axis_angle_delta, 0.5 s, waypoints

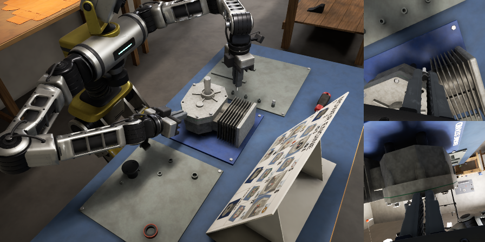R 378 -89 935, 18 91 -37, -98 20 0, 5. L 490 100 971, 0 1 -100, 77 -64 0, 9. Base. Camera 770 -687 1577, -40 61 -68, 87 49 -7

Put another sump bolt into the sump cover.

right position: -0.1 0.3 -0.1; rotation: -0.08 0.54 0.84 0.3; gripper: 0.7
left position: -2.3 -3.8 0.7; rotation: -0.01 0.00 1.00 44.4; gripper: 0.0
base: 0.0 0.0 0.0
